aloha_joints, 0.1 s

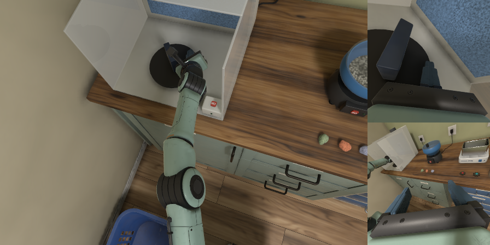R joints 28 -25 -29 129 54 72 68, 213 -331 1082, 75 53 -40, 51 -85 -16, 94. L joints 24 60 17 36 115 -18 62, 686 475 881, 78 33 -53, 57 -74 36, 0. Torso joints 292. Camera 205 223 1657, 28 23 -93, 33 -93 -13
[0.414, 1.045, 0.289, 0.635, 2.008, -0.319, 1.091, 0.00, 0.487, -0.436, -0.501, 2.245, 0.945, 1.251, 1.180, 1.00, 0.292]

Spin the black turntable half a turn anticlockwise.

[0.434, 0.986, 0.295, 0.727, 2.003, -0.298, 1.075, 0.00, 0.487, -0.437, -0.501, 2.245, 0.945, 1.251, 1.181, 1.00, 0.291]
